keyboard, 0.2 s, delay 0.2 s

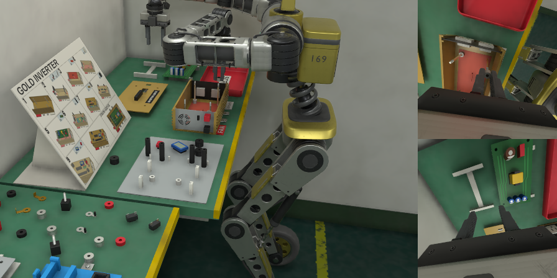R -199 573 1864, 0 100 0, 97 0 -22, 50. L 54 597 1559, 0 100 0, 99 0 -17, 13. Base. Camera 710, 2 48 88, 100 -3 0

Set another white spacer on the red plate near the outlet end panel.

L> f1 x13
